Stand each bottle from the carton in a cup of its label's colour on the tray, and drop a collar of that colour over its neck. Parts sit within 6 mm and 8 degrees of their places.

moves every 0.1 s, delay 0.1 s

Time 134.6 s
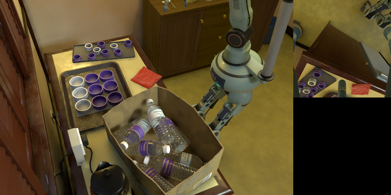C546 R540697639500600501541501409142t500418647i571541647m429541647e607620583

hold
R500497500
R499489500e500489500
R499480500500500501500e501478501
R498476499e501472502
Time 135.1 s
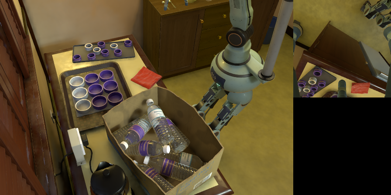C546 R541693639499600501541501409142t500418647i571541647m429541647e607618583

R498481499e500475502
R500485500e499477503
R502494501500500499500e499487502
R502500501
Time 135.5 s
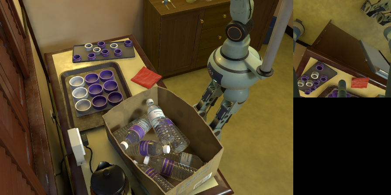C546 R540685639499600501541501409142t500418647i571541647m429541647e608607584

hold
R503498501
hold
hold
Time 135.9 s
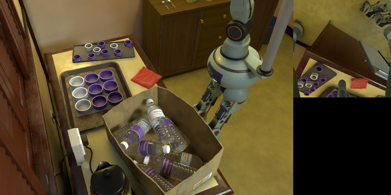C546 R541685639500600501541501409142t500418647i571541647m429541647e608606584

B501501500
B502505500
B504509500
B506513500
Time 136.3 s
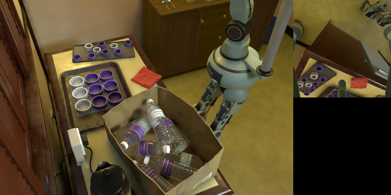C546 R540685639500600500541500409142t500418647i571541647m429541647e608606583

B508516500
B509519500
B510523500
B512526500
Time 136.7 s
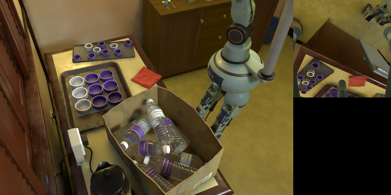C546 R540685630500600500541501409142t500418647i571541647m429541647e607606576

B513529500
B514531500
B515533500
B516535500
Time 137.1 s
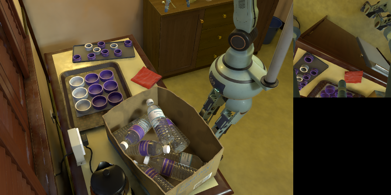C546 R540685615500600501541501409142t500418647i571541647m429541647e607606563

B517536500
B517537501
B517538501
B517538500
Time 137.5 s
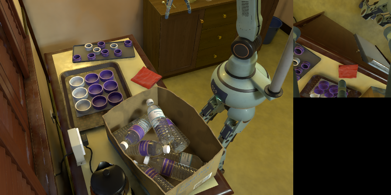C546 R540685597500600501541501409142t500418647i571541647m429541647e607606545

B518538500
B518538500
B517536500
B516535500
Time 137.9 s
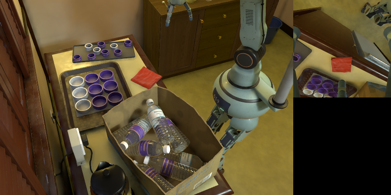C546 R539685579500600501541501409142t500418647i571541647m429541647e607606527

B515534500
B515532500
B514530500
B512527500
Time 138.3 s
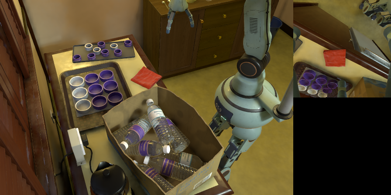C546 R539685562500600501541501409142t500418647i571541647m429541647e606606510

B510524500
B509520500
B508517500
B507514500
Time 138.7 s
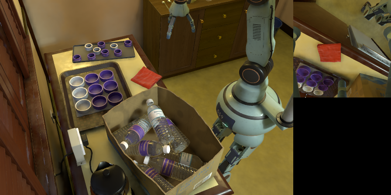C546 R539685552500600501541501409142t500418647i571541647m429541647e606606498

B505510500
B503506500
hold
hold
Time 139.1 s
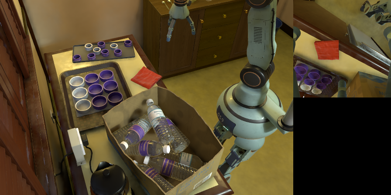C546 R539685547500600501541501409142t500418647i571541647m429541647e606606493

hold
hold
hold
R495497484501499499500t500505500i495497500m505497500
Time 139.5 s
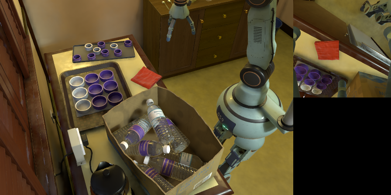C546 R539685548500600501541501409142t500418647i571541647m429541647e606606493

R489494468502498497500t500512500i490494500m510494500
R485491456503498496500i490494500m510494500
R484491452503498496500t500510499i491495499m509495499
R485491450503497496500t500506500i491495500m509495500
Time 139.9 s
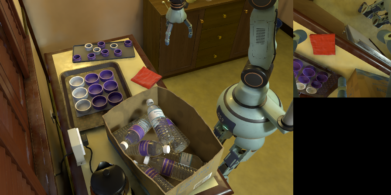C546 R534682533504600504543502410124t500429647i561535647m439535647e607606490

R486492451503497496500t500505500i496498500m504498500
R486492450503497497500t500505500i496498500m504498500
R486492449503497497500t500499500i495497500m505497500
R488492449503497497500t500511501i479488499m521488499
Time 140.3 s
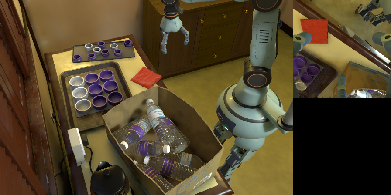C546 R529679514508599510547505412111t500436647i555532647m445532647e608606485

R488493449503497497500t500502500i499500500m501500500
R489494449503498497500t500512500i490494500m510494500
R490494450504498497500t500497499i510506500m490506500
R491495448504497498500
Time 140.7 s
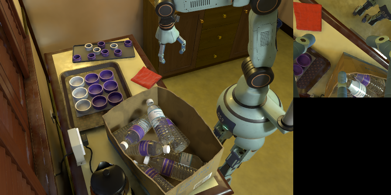C546 R524676492512598516551508414093t500442647i546527647m454527647e604607482

R492495448503497498500
R493495448503497498500
R493496448504498499500
R494497449504498499500
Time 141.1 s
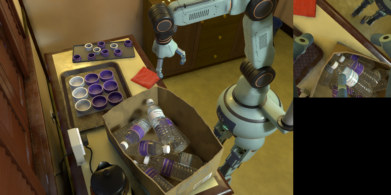C546 R521673468514596523555512417105t500439646i552530647m448530647e596609476

R495497447504497499500
R497498448504497499500
R498499448504498500500
R499499450504498500500
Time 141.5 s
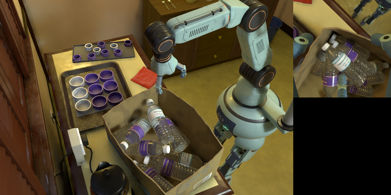C546 R519672443514594532559518421106t500439646i553531647m447531647e588614466

R500500453504498500500
R500501472
R500500491500499500500
hold
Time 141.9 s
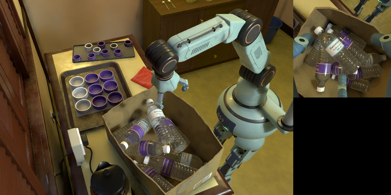C546 R519672426513592537560522423106t500439646i553531647m447531647e582621455

R500500502500500500500
R500501500500499500500
R499503499498495499500
R499504499496490498500
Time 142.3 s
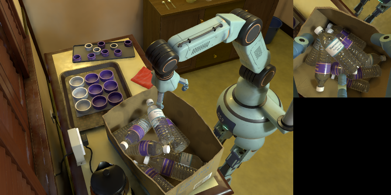C546 R519672427513592537561522424106t500439646i553531647m447531647e582621455

R499505499495486498500
R499506499495484498500
R498507499494483498500
R498507498494482497500
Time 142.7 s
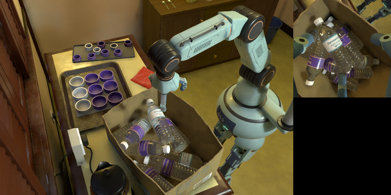C546 R518675426508594532577514438106t500439646i553531647m447531647e584619456

R499507498494483497500
R499507498494483498500
R499507499494483498500
R500507499495483498500
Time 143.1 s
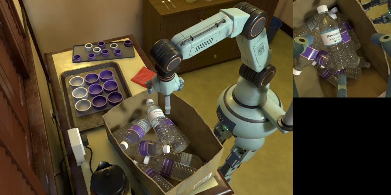C546 R517678425505597525591506460106t500439646i553531647m447531647e586617459

R499507498495483498500
R499508498494483498500
R500508499494483498500
R500508499494483498500
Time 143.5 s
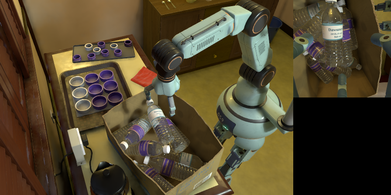C546 R517681424502598518599501485106t500439646i553531647m447531647e588616461

R500509498494483499500
R500511498494483499500
R500513498495483498500
R500514499495483498500
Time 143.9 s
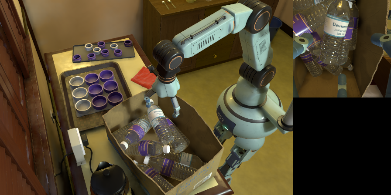C546 R517686423501599511599498511106t500439646i553531647m447531647e590614463

R500517499495485498500
R500517499495488499500
R500512499497493499500
hold
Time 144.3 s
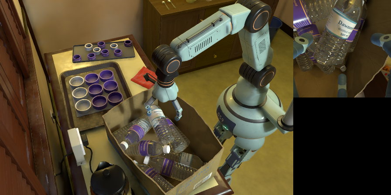C546 R517693423502600504595497532106t500439646i553531647m447531647e590614464

hold
hold
R499515500
R499530500
R499536500500501500500
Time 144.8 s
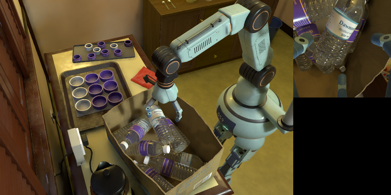C546 R517696423502600504595497532106t500439646i553531647m447531647e589614464

R500534500
R500530500
R500526500
R500514500
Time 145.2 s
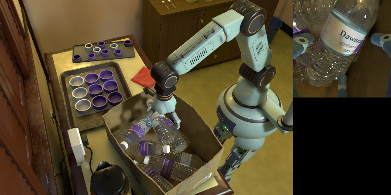C546 R517711423503600504595496532106t500439646i553531647m447531647e586616462

hold
hold
R500500500t500514500i491495500m509495500
Rt500526501i486492500m514492500
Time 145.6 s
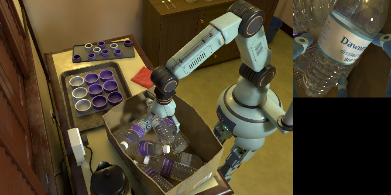C546 R517714423502600504595496532106t500439646i553531647m447531647e585617461

Rt500519504
Rt500517503
Rt500518501i495496499m508493499
Rt500524498i494495499m510488498
